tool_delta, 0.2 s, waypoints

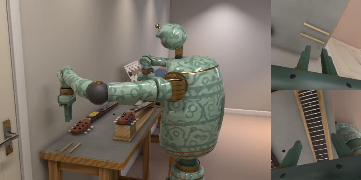R 76 444 1963, 0 100 0, 96 0 -27, 70. L -320 445 1348, 0 100 0, -10 0 -100, 25. Base. Camera 606, 0 22 98, 100 -1 0

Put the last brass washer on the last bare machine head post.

R500500500500498500500 L462524520500499460500 B500500500
